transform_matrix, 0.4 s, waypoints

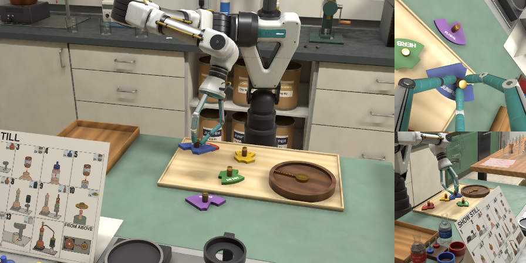R 538 -248 894, 45 -27 -85, -2 -96 29, 16, tips 0 -14 199, 13 8 199, -12 6 200. Camera 1766 -174 1516, -90 -5 -43, -6 100 1
matrix: 0.891 -0.019 0.454 0.538 0.117 -0.956 -0.269 -0.248 0.440 0.292 -0.849 0.894; gripper: 0.016; thumb: 0.000 -0.014 0.199; index: 0.013 0.008 0.199; middle: -0.012 0.006 0.200

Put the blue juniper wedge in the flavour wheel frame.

matrix: 0.725 0.493 0.480 0.551 0.565 -0.825 -0.005 -0.171 0.393 0.275 -0.877 0.897; gripper: 0.001; thumb: 0.000 -0.011 0.198; index: 0.011 0.006 0.199; middle: -0.008 0.003 0.198
